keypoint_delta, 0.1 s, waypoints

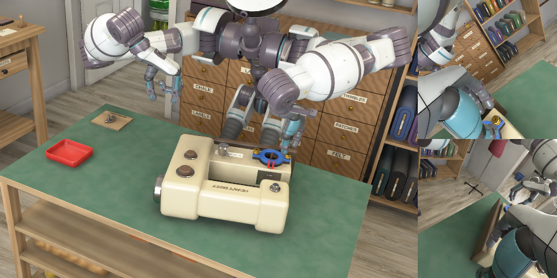R -88 662 1337, 0 100 0, 99 0 -15, 26, tips 21 26 153, 22 90 154, 9 54 93. L 293 711 1180, 1 100 2, -48 3 -88, 30, tips 21 -33 153, 33 -83 154, 9 -83 154. Base. Camera 874, 4 52 86, 100 -8 0

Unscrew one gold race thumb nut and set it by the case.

R501500500495500500504500498t500500500i500499500m500500500 L503515500503501504503501493t500500501i500500500m500500500 B500500500
